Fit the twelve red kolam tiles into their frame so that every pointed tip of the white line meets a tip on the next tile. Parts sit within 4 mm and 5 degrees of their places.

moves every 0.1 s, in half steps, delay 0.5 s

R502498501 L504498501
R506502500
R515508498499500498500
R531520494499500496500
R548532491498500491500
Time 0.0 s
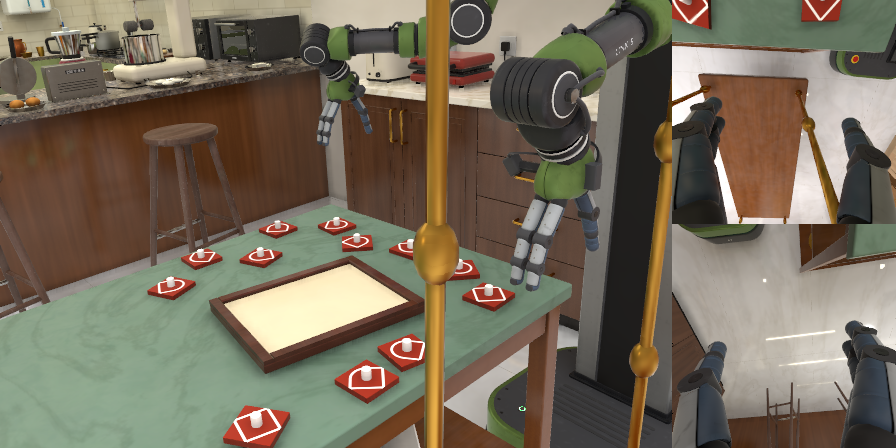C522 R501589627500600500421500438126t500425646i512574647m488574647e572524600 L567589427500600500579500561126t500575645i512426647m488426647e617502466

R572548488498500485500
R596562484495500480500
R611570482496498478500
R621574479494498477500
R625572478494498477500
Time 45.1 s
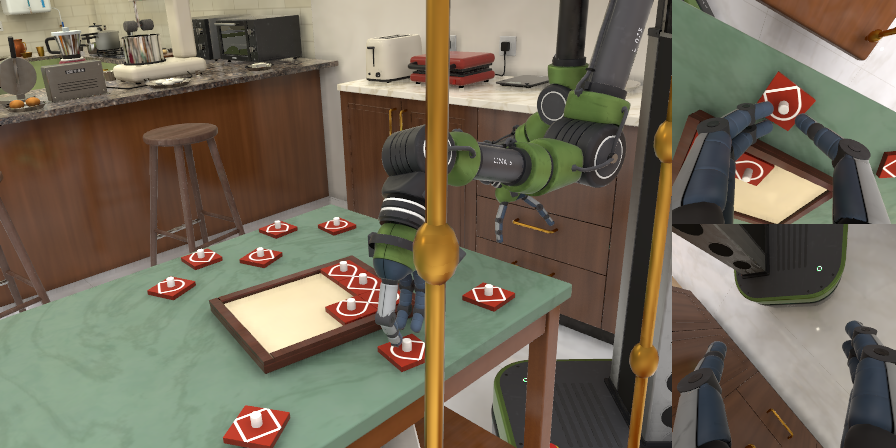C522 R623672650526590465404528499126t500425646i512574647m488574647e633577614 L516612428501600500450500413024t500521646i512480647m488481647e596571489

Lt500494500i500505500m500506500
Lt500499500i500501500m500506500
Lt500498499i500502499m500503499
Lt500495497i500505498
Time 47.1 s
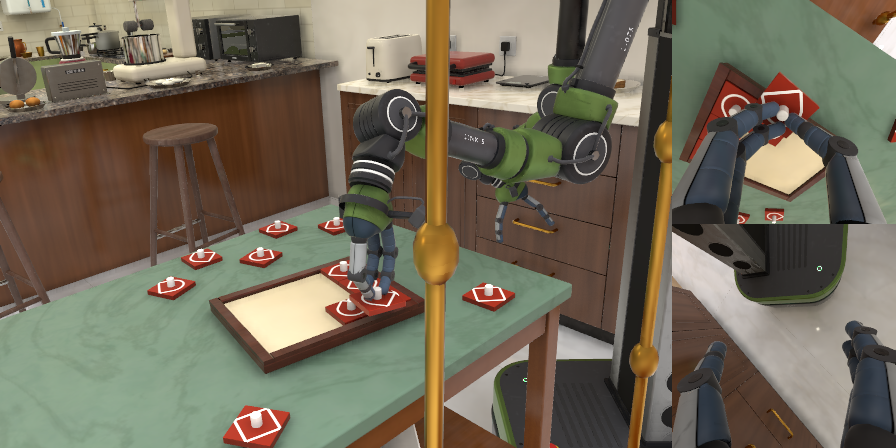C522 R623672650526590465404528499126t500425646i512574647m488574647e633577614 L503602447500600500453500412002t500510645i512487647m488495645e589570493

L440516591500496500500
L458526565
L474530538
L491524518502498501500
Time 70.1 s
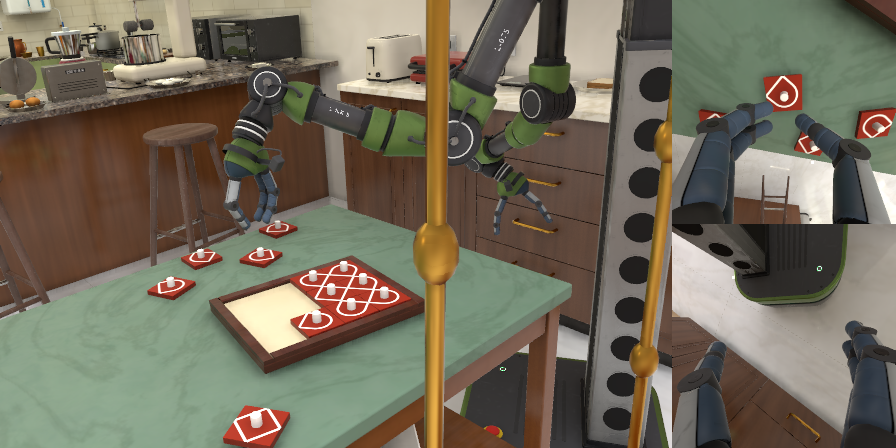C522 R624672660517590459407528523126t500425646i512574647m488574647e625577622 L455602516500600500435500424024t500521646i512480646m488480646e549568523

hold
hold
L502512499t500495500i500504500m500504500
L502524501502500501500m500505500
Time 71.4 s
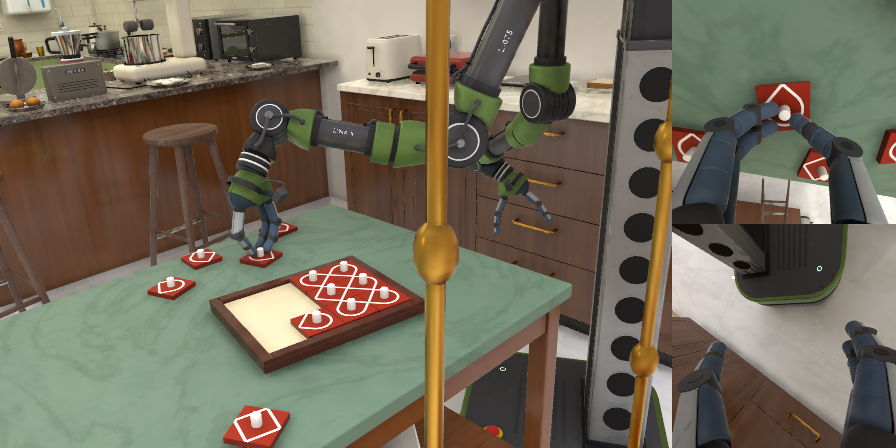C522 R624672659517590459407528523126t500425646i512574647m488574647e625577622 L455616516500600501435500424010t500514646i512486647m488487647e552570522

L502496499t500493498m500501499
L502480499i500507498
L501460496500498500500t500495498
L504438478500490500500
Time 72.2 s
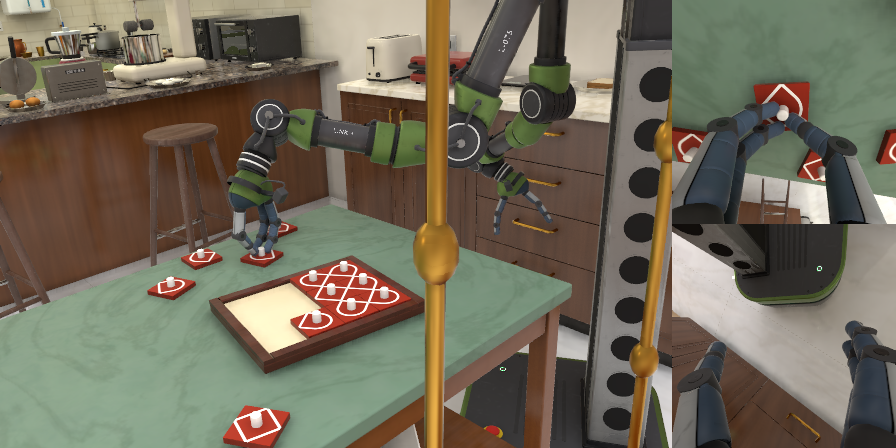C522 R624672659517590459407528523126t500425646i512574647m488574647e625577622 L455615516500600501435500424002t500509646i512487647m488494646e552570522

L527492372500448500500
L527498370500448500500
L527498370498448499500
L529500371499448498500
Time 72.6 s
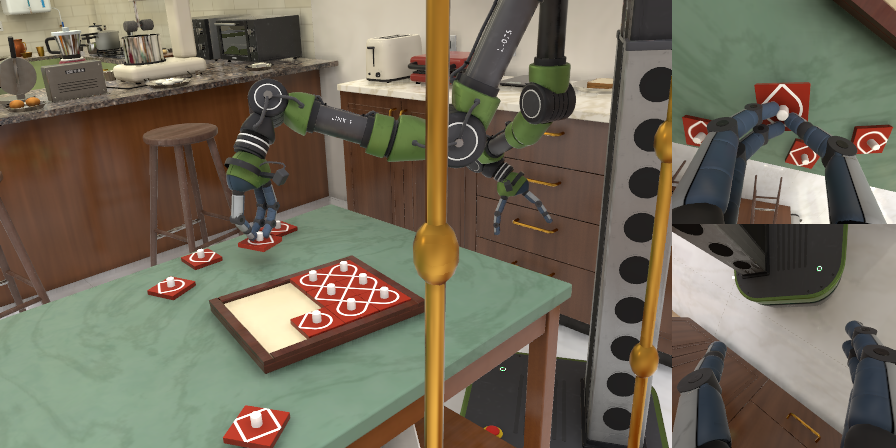C522 R624672660517590459407528523126t500425646i512574647m488574647e625577622 L456605510500600501442500418002t500509646i512487647m488494646e550569521

L527498370498448499500
L527500370500448500500
L527498370498448499500
L527498370500448500500
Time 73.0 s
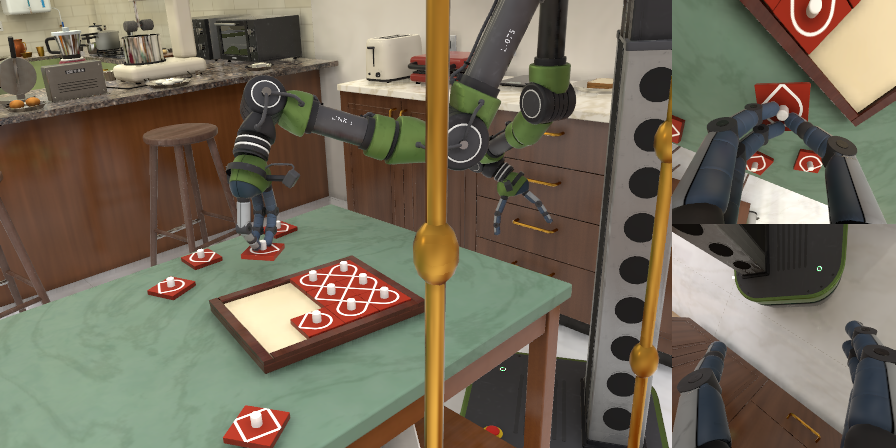C522 R624672659517590459407528523126t500425646i512574647m488574647e625577622 L460602489499600501468501405002t500509646i512487647m488494646e549568515

L527500372498450499500
L527508379498452499500
L524516395498458499500
L518526424500470500500
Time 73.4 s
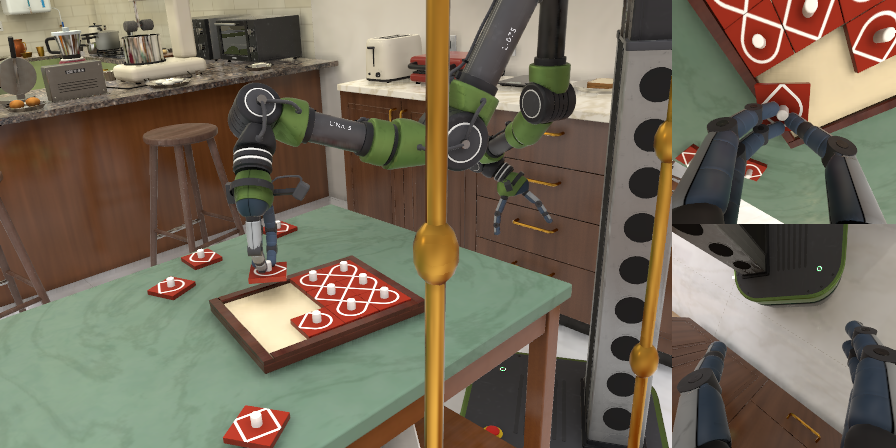C522 R624672659517590459407528523126t500425646i512574647m488574647e625577622 L465603465499600501502501400002t500509646i512487647m488494646e545565505

L511530455500482500500
L507522481
L504510495
hold
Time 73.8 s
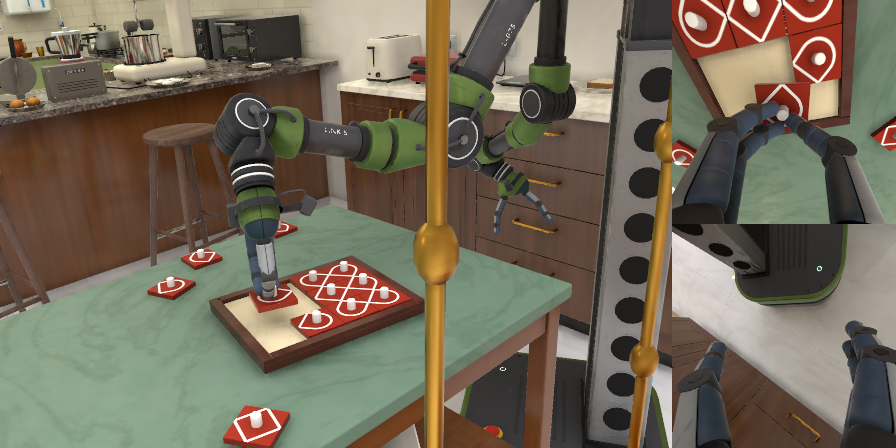C522 R624672659517590459407528523126t500425646i512574647m488574647e625577622 L469603446500600501527501404002t500509646i512487647m488494646e541562498

hold
hold
hold
L502500501504500501500
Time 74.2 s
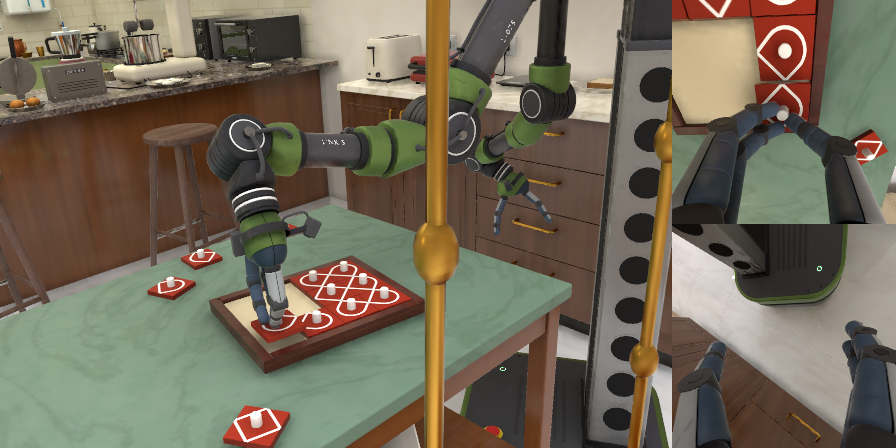C522 R624672659517590459407528523126t500425646i512574647m488574647e625577622 L471608436500600501541501409002t500509646i512487647m488494646e539559493

L502502499505500504500t500497499i500508497
L502506499505498504500
L504512499
L504514499502500501500
L504512499
L502508499
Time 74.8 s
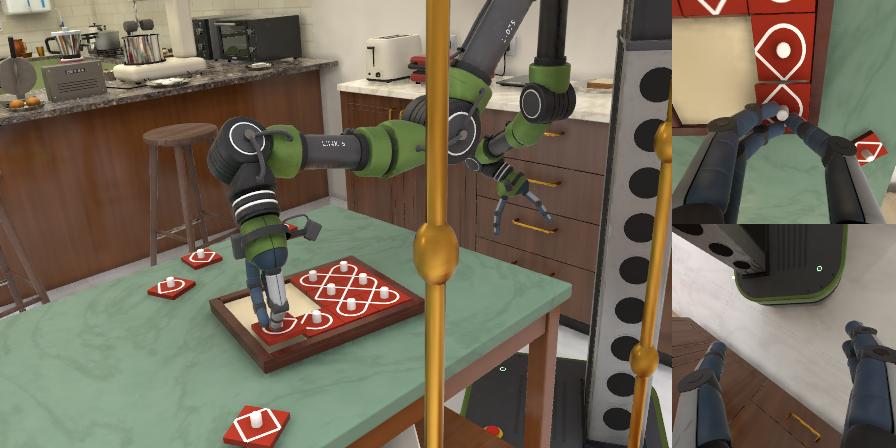C522 R624672659517590459407528523126t500425646i512574647m488574647e625577622 L471609435500600501541501409002t500509646i512487647m488494646e539559493

L502504499
L502502499
hold
hold
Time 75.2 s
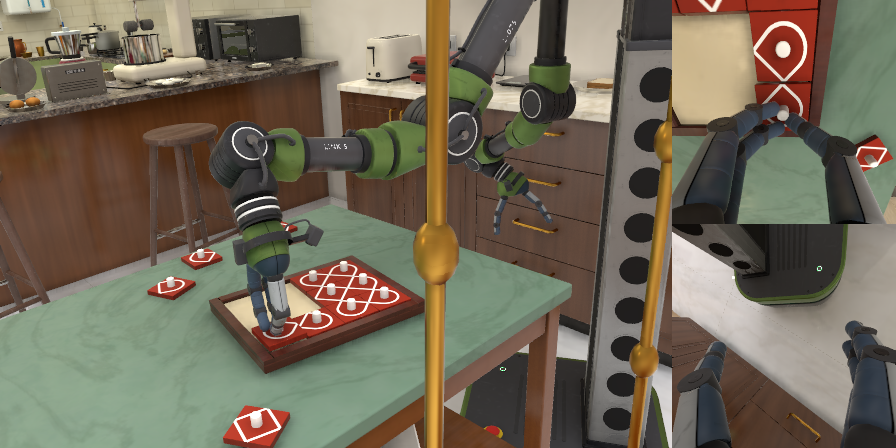C522 R624672659517590459407528523126t500425646i512574647m488574647e625577622 L471611435498600504541504409002t500510646i512487647m488494646e540559492

Lt500498500i500504499
Lt500501500i500501500
Lt500502500i500499500m500498500
Lt500504500i500497500m500497500
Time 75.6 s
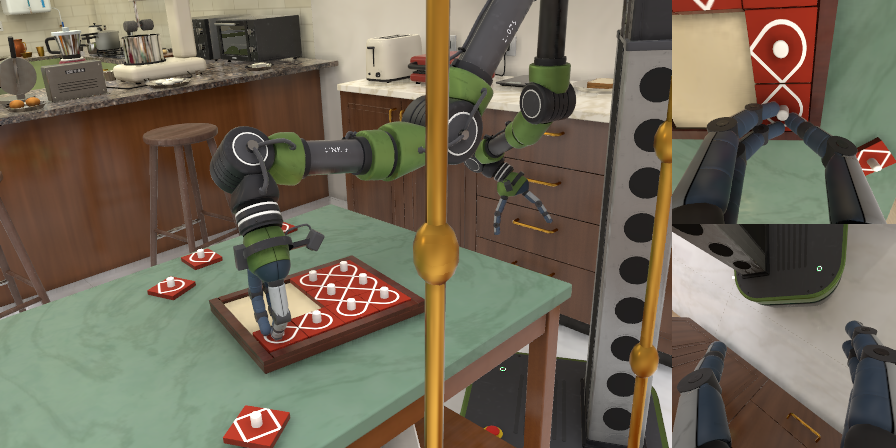C522 R624672659517590459407528523126t500425646i512574647m488574647e625577622 L471612435499600504541504409002t500510646i512487647m488494646e540559492

Lt500505500i500496499m500495500
Lt500510500i500493499m500490500
Lt500513500i500493499m500489501
Lt500512500i500498500
Lt500509501m500495501
Lt500506501
L502490501
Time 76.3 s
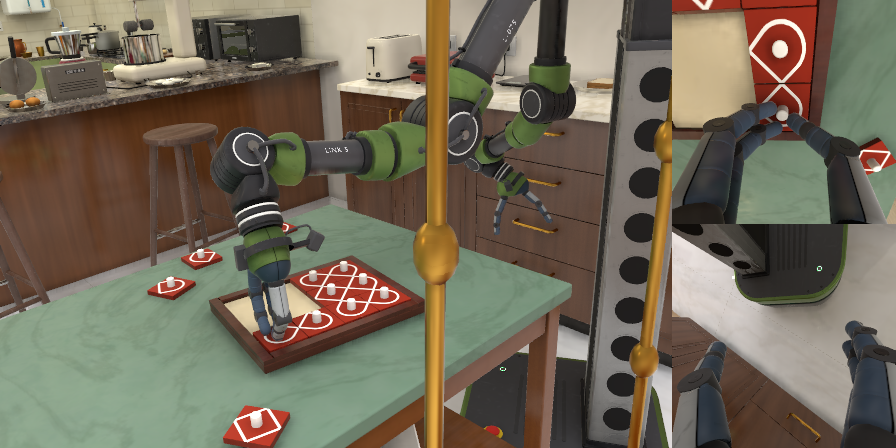C522 R624672659517590459407528523126t500425646i512574647m488574647e625577622 L471612435499600504541504409008t500512645i512483647m488491646e540559492

L503472497t500502501
L498460477500508500500t500499501
L496460443498522499500t500496500
L493472410498534499500t500496500
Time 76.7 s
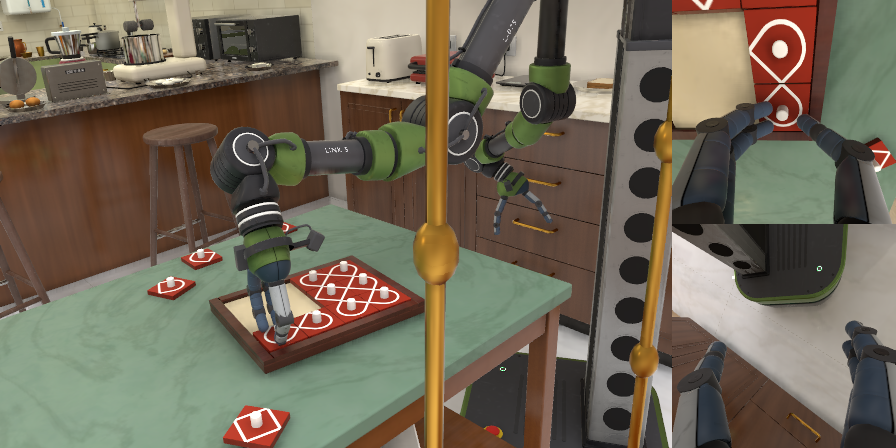C522 R624672659517590459407528523126t500425646i512574647m488574647e625577622 L471612435499600504541504409026t500524645i512479647m488481647e540559492

L491484387496544501500
L491492374496548501500t500498500
L490496370496550501500
L491502374496548501500
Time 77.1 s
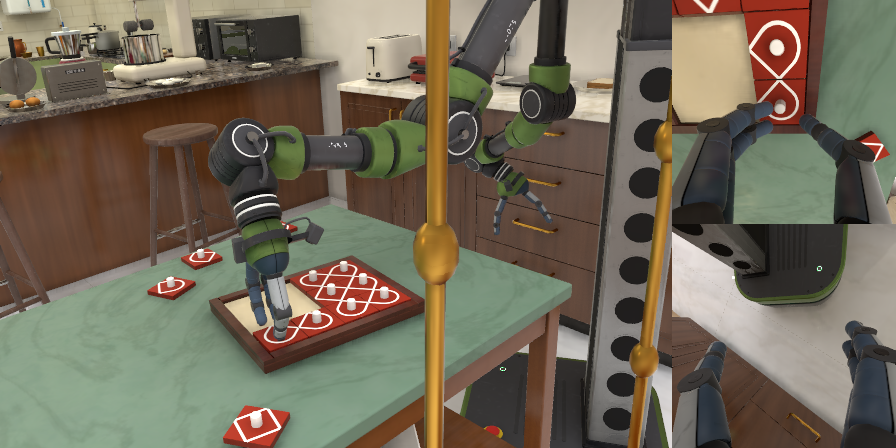C522 R624672659517590459407528523126t500425646i512574647m488574647e625577622 L471608433499600504539504408028t500525646i512480647m488481647e539558491

L492510385496544501500
L495522411495536503500
L498532443
L500530473498512501500
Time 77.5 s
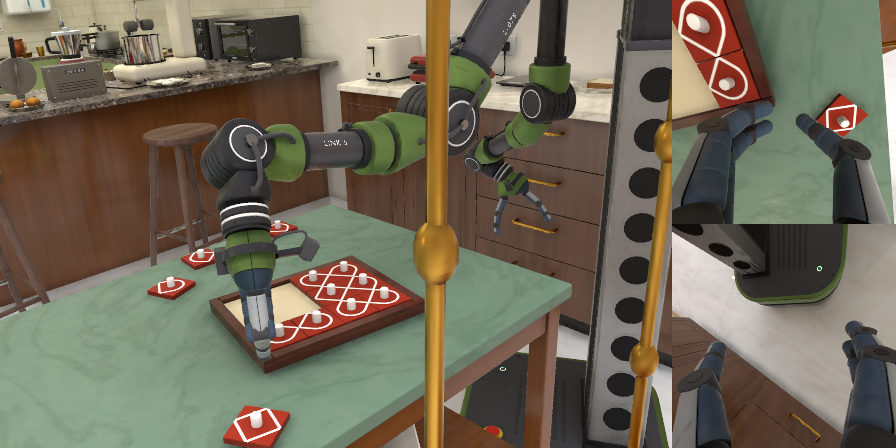C522 R624672659517590459407528523126t500425646i512574647m488574647e625577622 L469606414500600503515503401024t500522646i512480647m488481647e537553483

L500520492
hold
hold
hold
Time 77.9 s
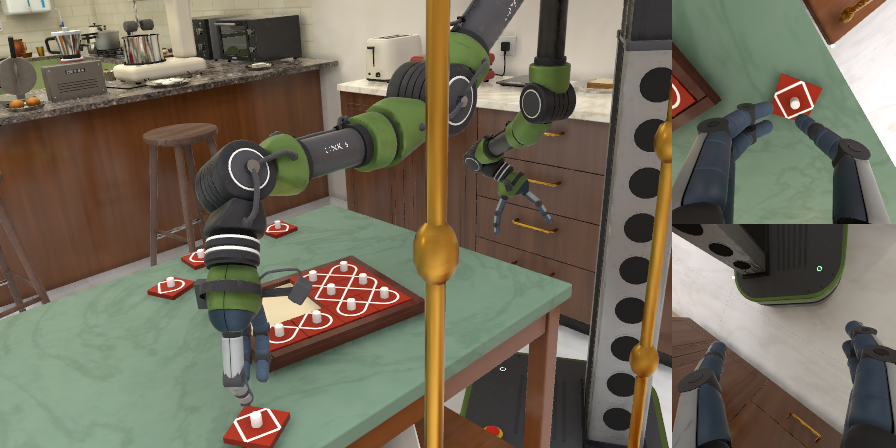C522 R624672659517590459407528523126t500425646i512574647m488574647e625577622 L468608396501600501491501400024t500521646i512480647m488481647e533542471

hold
hold
L501496502
hold
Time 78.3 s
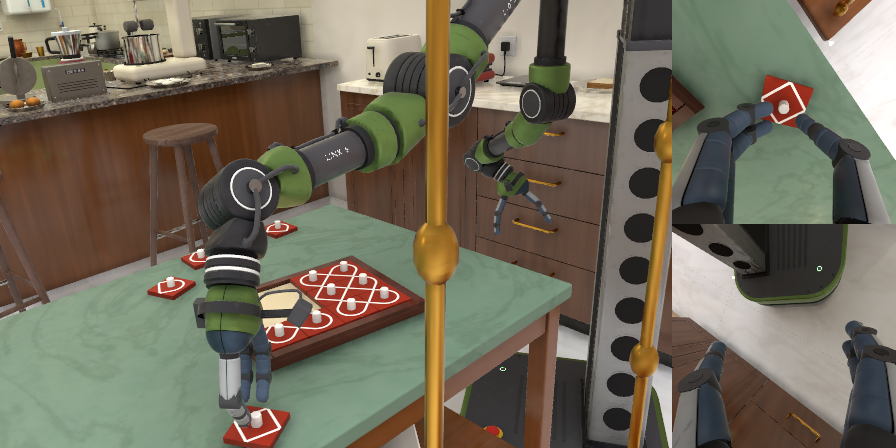C522 R624672659517590459407528523126t500425646i512574647m488574647e625577622 L467612393501600500487500401024t500521646i512480647m488481647e532538468

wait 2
L504510501499500502500t500495500i500505500m500504500
L505522504t500494500i500506500m500505500
L505524504t500494500i500506500m500505500
L503516503t500494500i500506500m500505500
L502506501t500494500i500506500m500505500
Lt500494500i500506500m500505500
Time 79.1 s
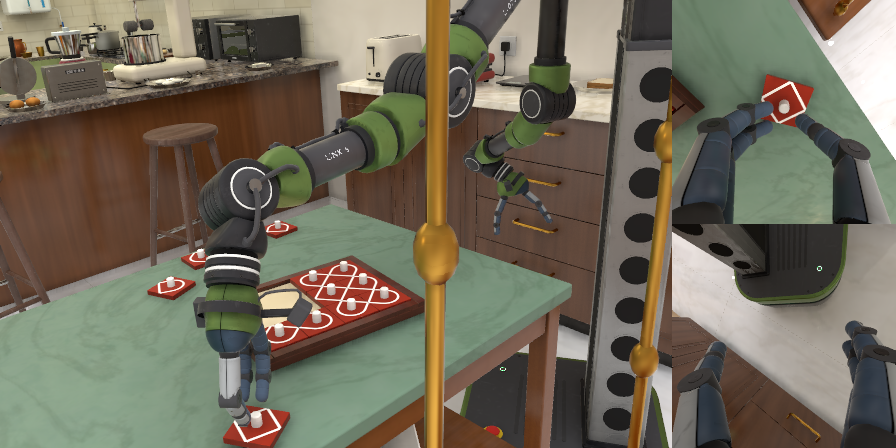C522 R624672659517590459407528523126t500425646i512574647m488574647e625577622 L467612393500600500487500401024t500521646i512480647m488481647e532539468

Lt500499500i500501500m500505500
Lt500500499i500501499m500505500
Lm500506500
Lt500494498i500506498m500501499
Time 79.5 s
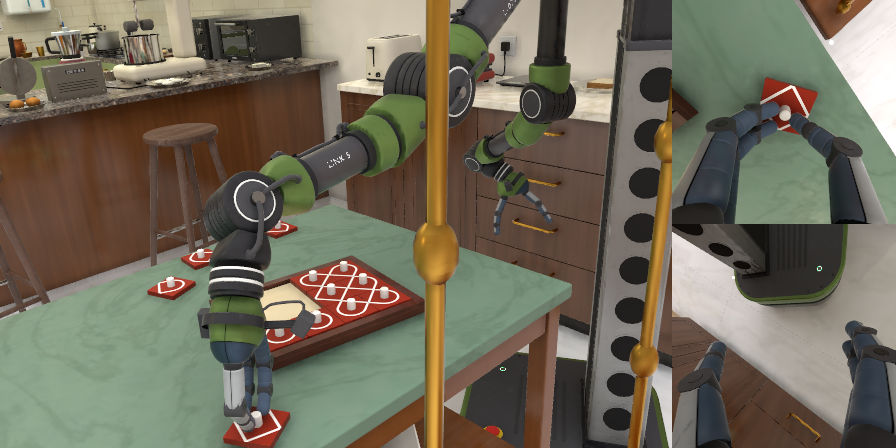C522 R624672659517590459407528523126t500425646i512574647m488574647e625577622 L468616394500600500487500401010t500513646i512487647m488487647e532538468

L504498501t500492497i500507498m500502498
L504494501
L504478501t500494498
L503458505
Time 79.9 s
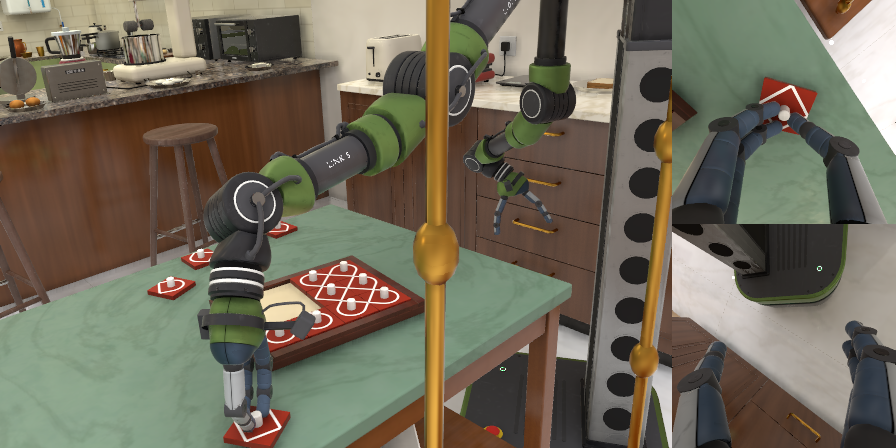C522 R624672659517590459407528523126t500425646i512574647m488574647e625577622 L468616394500600500487500401005t500512646i512487647m488492647e532538468

L505434526499508502500
L509424555500516500500
L515436592500526500500
L520458618500534500500
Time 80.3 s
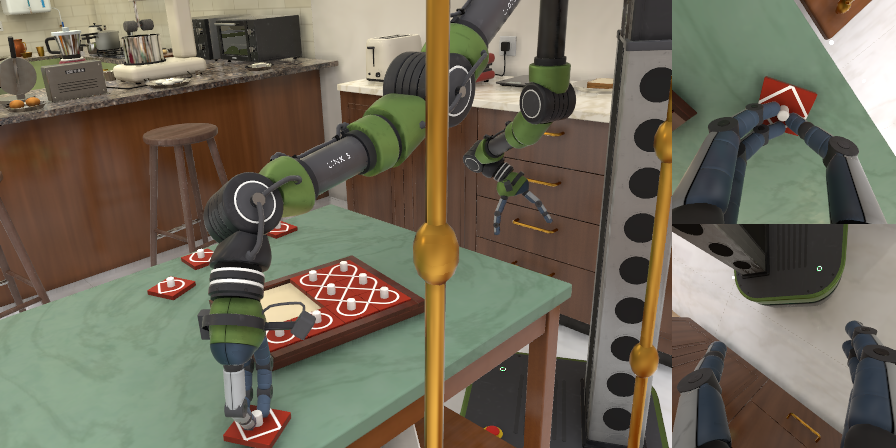C522 R624672659517590459407528523126t500425646i512574647m488574647e625577622 L468615394500600500487500401002t500510645i512487648m488495645e532539468

L524482634500538500500
L522492640500542500500
L522498640502542499500
L522500640502542499500
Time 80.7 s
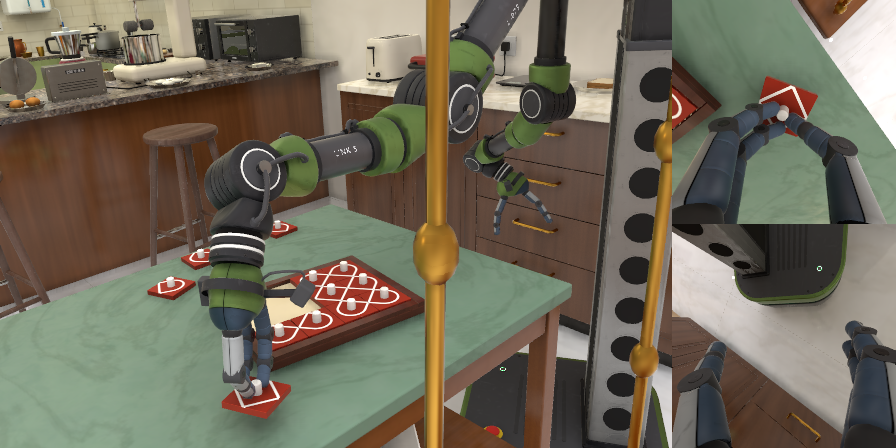C522 R624672659517590459407528523126t500425646i512574647m488574647e625577622 L468606398499600500482500402001t500509645i512487648m488495645e535545472

L522500640502542499500
L522500640500542500500
L520506633500538500500
L519516620502534501500
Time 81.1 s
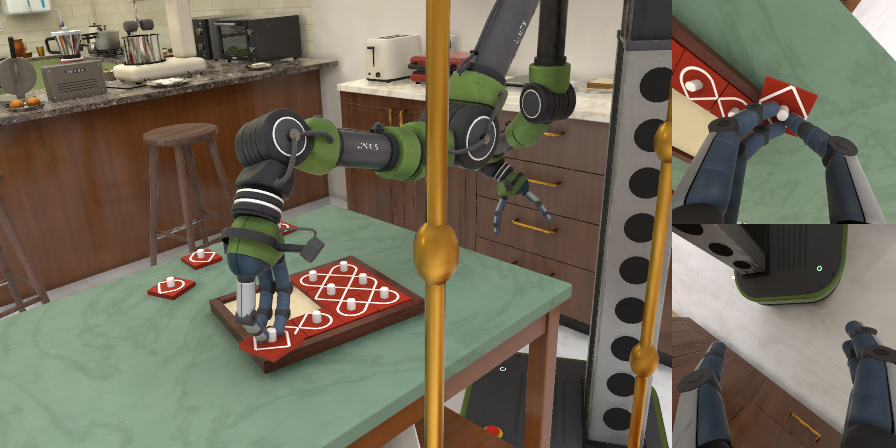C522 R624672659517590459407528523126t500425646i512574647m488574647e625577622 L471602420499600499461499408001t500509645i512487648m488495645e545560487

L514528587502526499500t500496499i500509497
L510534553502516499500
L505526524
hold
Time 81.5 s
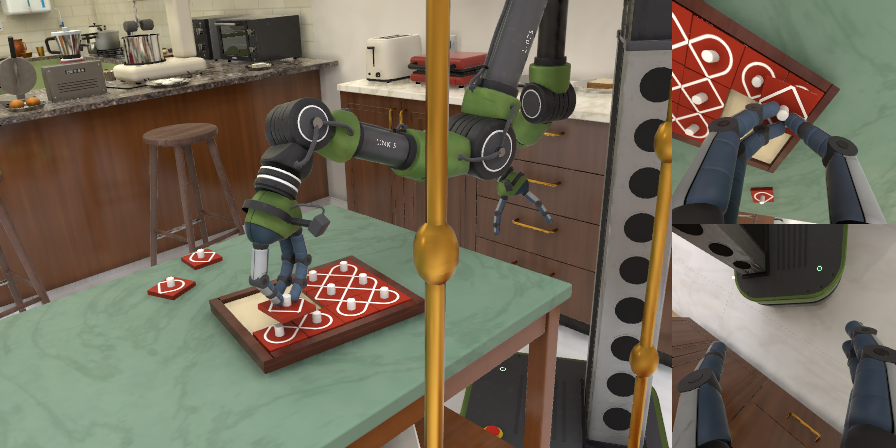C522 R624672659517590459407528523126t500425646i512574647m488574647e625577622 L475602443499600499440499420001t500509645i512487648m488495645e555569499

L501504502
hold
hold
hold
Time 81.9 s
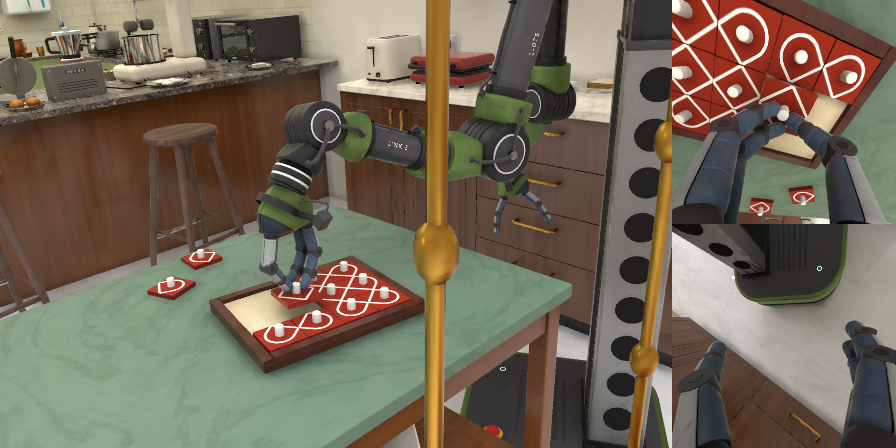C522 R624672659517590459407528523126t500425646i512574647m488574647e625577622 L477606458500600500430500429002t500510646i512487648m488495645e563573507

L499502498504500495500
L497504495505500489500
L495510494505500489500
L499514498
L502514499
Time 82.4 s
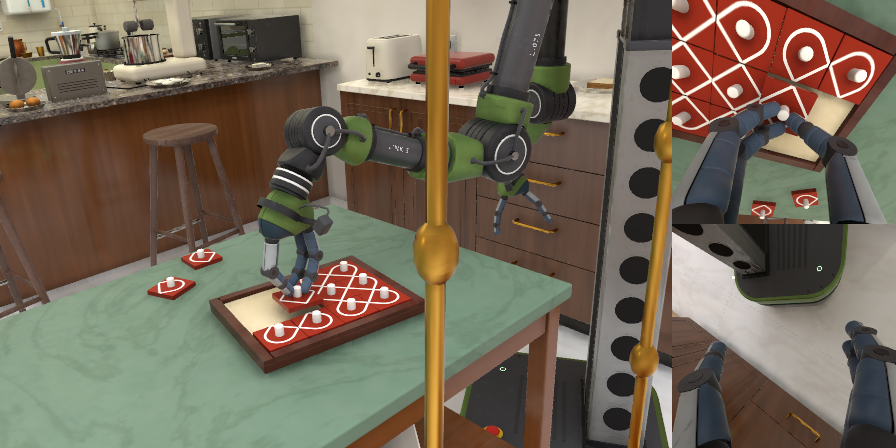C522 R624672659517590459407528523126t500425646i512574647m488574647e625577622 L477608458500600500429500429002t500510646i512487648m488495645e564573508

L506512500
L507508498
L506506500
L504502499
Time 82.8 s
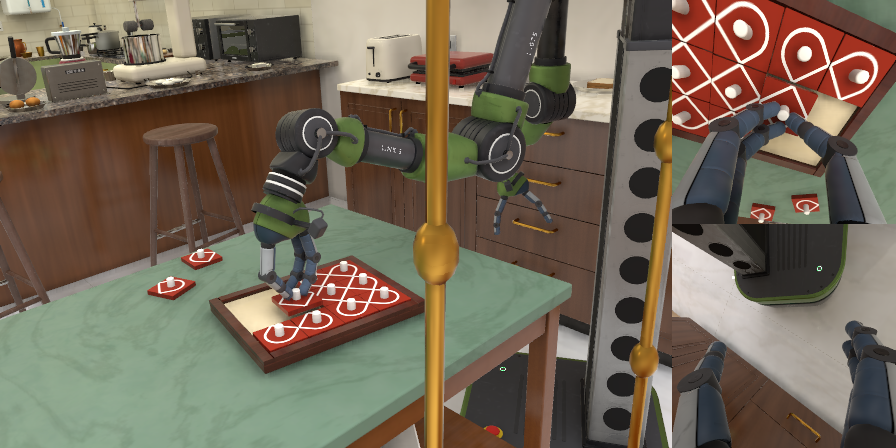C522 R624672659517590459407528523126t500425646i512574647m488574647e625577622 L476609458505600503429505429002t500510646i512487648m488495645e561572506

hold
hold
hold
hold
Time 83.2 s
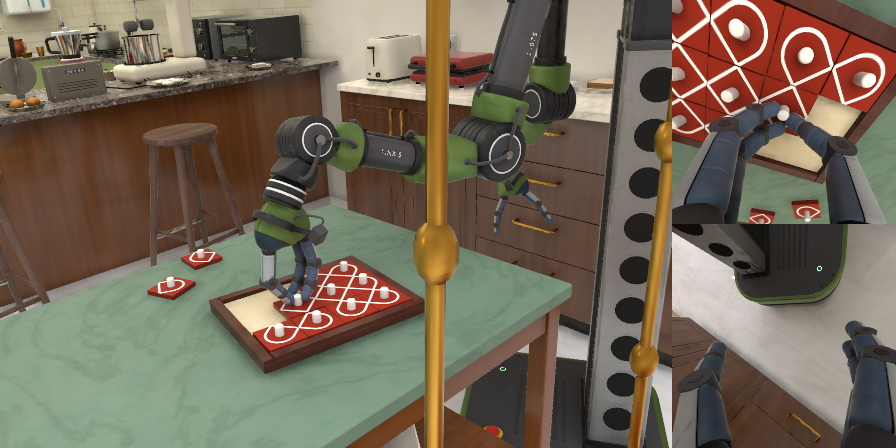C522 R624672659517590459407528523126t500425646i512574647m488574647e625577622 L476611457505600503429506429002t500510646i512487648m488495645e561572506

L502500499
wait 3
L502500501
hold
hold
L502494499
L502486499
L501476498
L501474498
L502480501
hold
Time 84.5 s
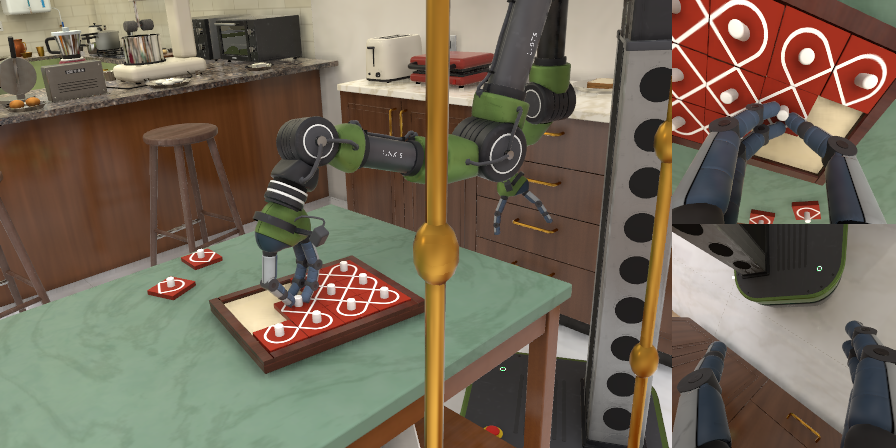C522 R624672659517590459407528523126t500425646i512574647m488574647e625577622 L477612457505600503429506429001t500510646i512487648m488495645e562572506

L502494501
hold
hold
hold
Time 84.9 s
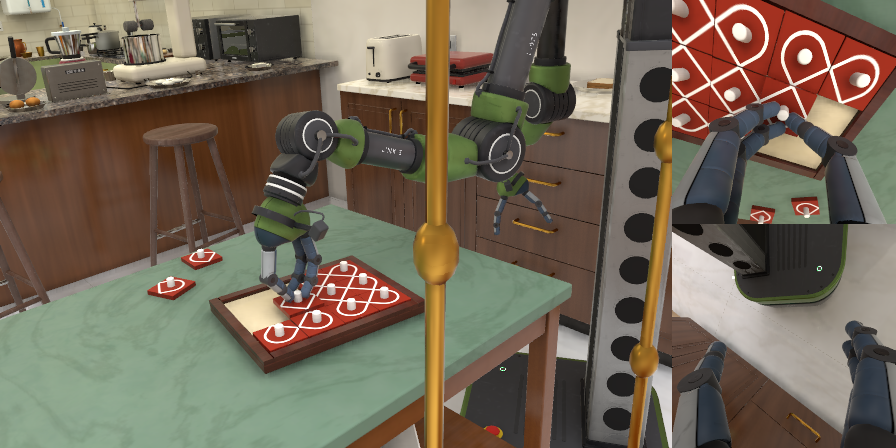C522 R624672659517590459407528523126t500425646i512574647m488574647e625577622 L476609457505600503429506429002t500510646i512487648m488495645e561572506

L499502502
L499506504498498499500
L499512504
L499516504
L502516501
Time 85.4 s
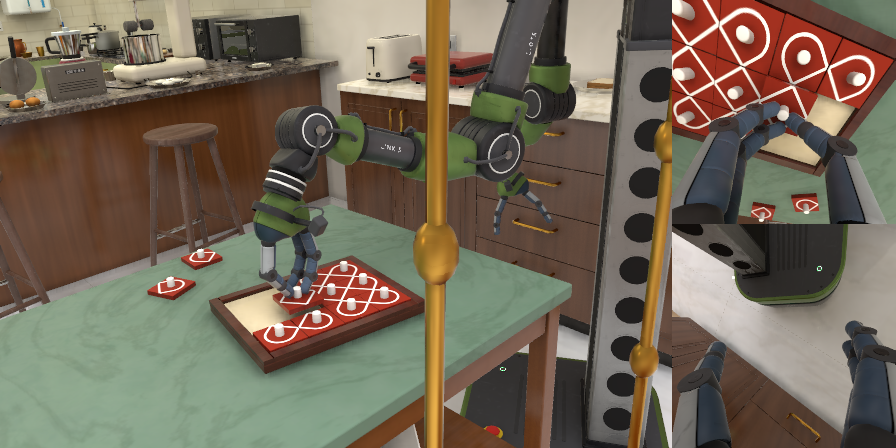C522 R624672659517590459407528523126t500425646i512574647m488574647e625577622 L477608457505600503429506429002t500510646i512487648m488495645e561572506

L506512500
L507508498
L506506500
hold
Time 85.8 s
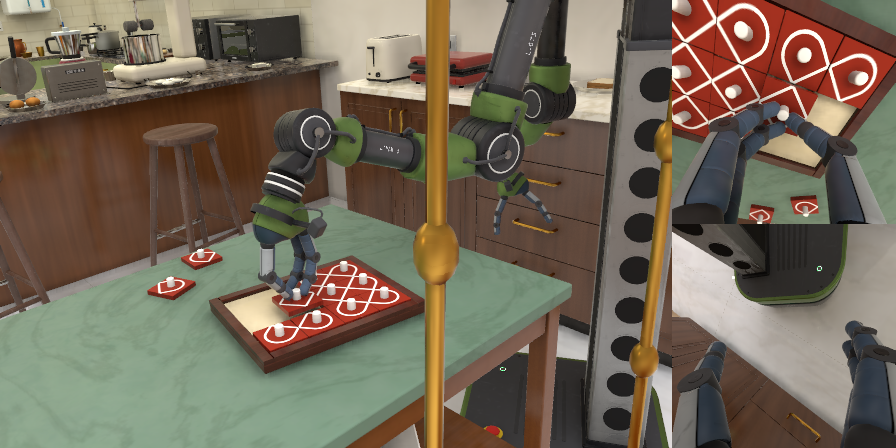C522 R624672659517590459407528523126t500425646i512574647m488574647e625577622 L476609458506600502430505429002t500510646i512487648m488495645e561572506

hold
hold
hold
L503502503
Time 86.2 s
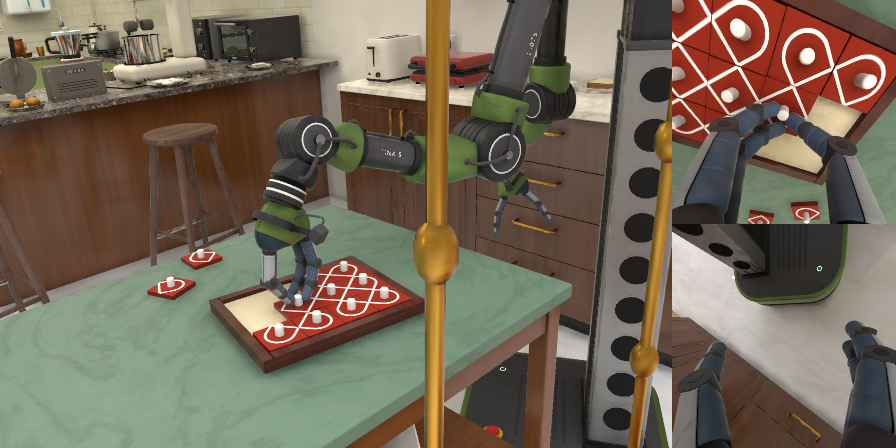C522 R624672659517590459407528523126t500425646i512574647m488574647e625577622 L477612458506600502430506429002t500510646i512487648m488495645e561572507

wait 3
L502494501
L502486501
L502476499
L502472499
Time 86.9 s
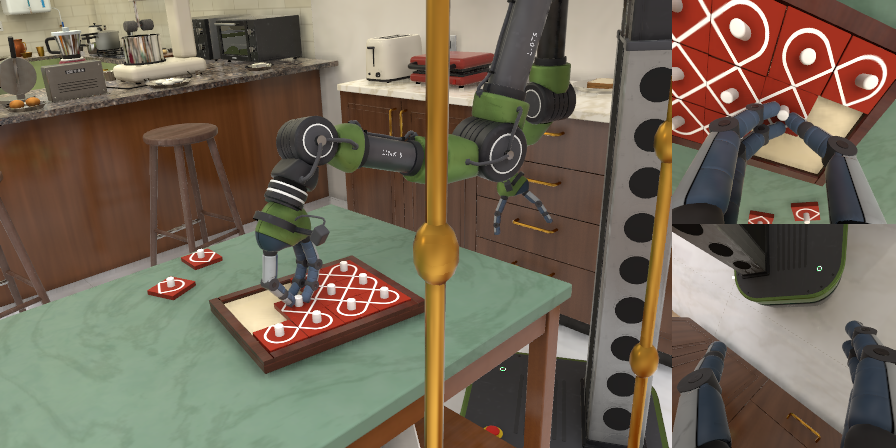C522 R624672659517590459407528523126t500425646i512574647m488574647e625577622 L477612458505600502430505429002t500510646i512488648m488495645e562572507

hold
L502488501
hold
hold
hold
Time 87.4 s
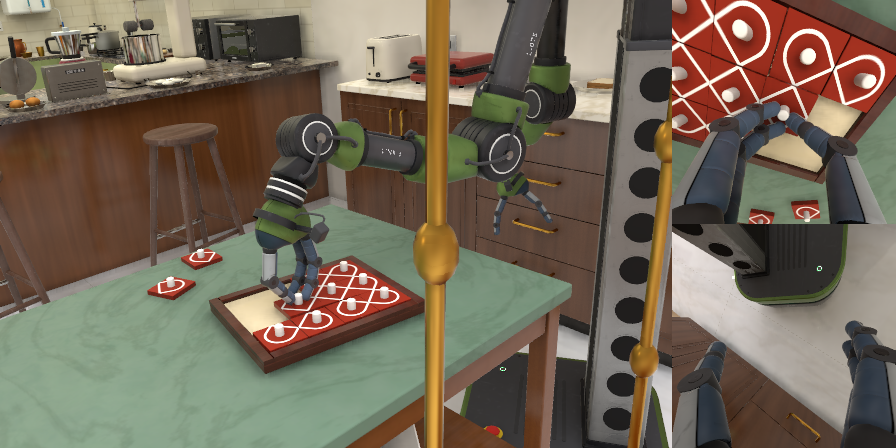C522 R624672659517590459407528523126t500425646i512574647m488574647e625577622 L477610458506600502430505429002t500510646i512488648m488495645e561572507

L498502501
L496506501501500502500
L496510501
L500514500
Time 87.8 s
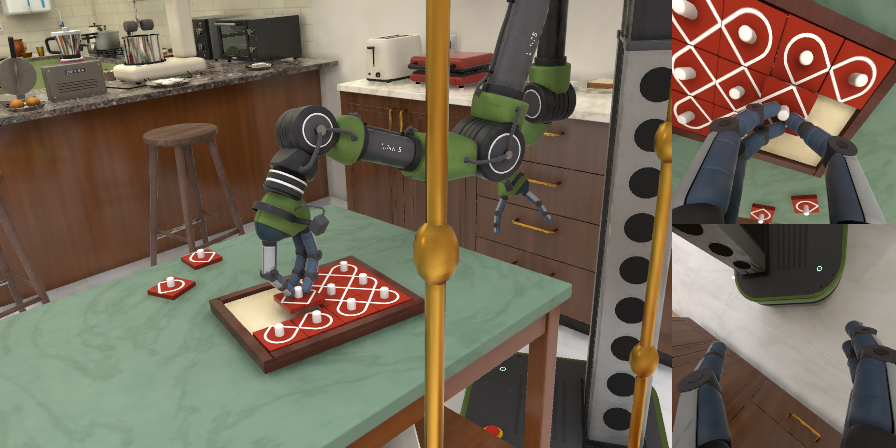C522 R624672659517590459407528523126t500425646i512574647m488574647e625577622 L477608458506600502430505429002t500510646i512488648m488495645e561572506

L504514499
L506512500
L506508500
L504506499
hold
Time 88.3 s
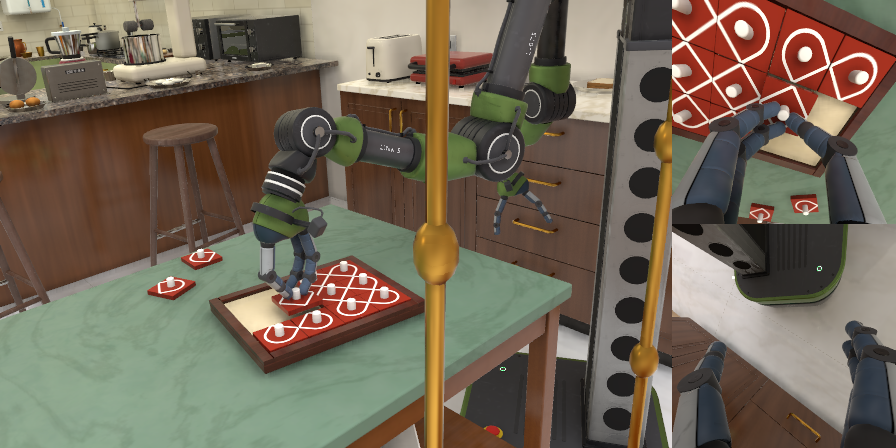C522 R624672659517590459407528523126t500425646i512574647m488574647e625577622 L476609458505600503430505429002t500510646i512488648m488495645e561572506

hold
hold
L502500501
hold
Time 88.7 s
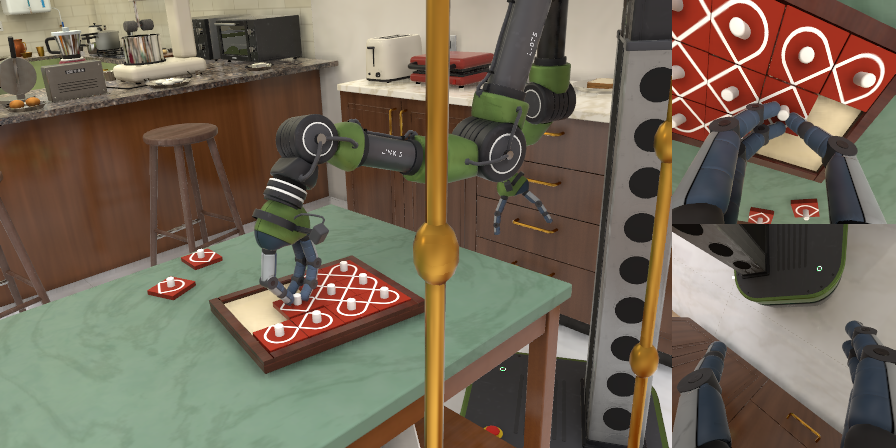C522 R624672659517590459407528523126t500425646i512574647m488574647e625577622 L476611458505600503430505429002t500510646i512488648m488495645e562572507

L501500502
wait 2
L502494501
L502486499
L502478499
L501474498
L500480500
L502488501
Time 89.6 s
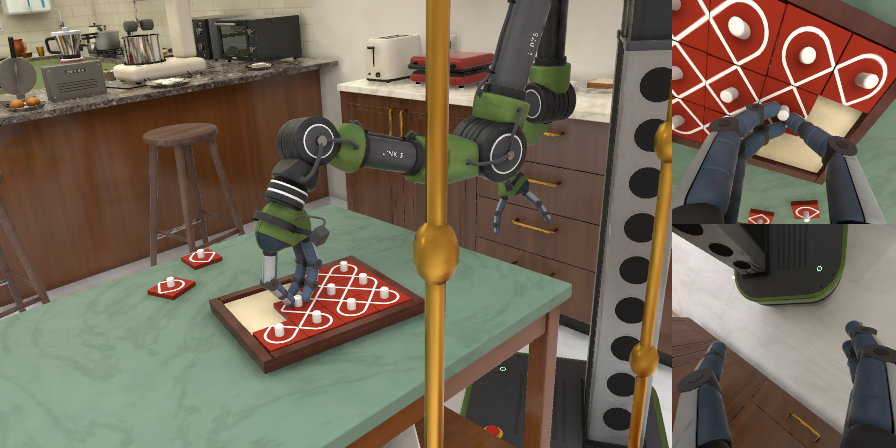C522 R624672659517590459407528523126t500425646i512574647m488574647e625577622 L476612458505600503430505429002t500510646i512488648m488495645e562572507

hold
hold
hold
L500502500498500499500
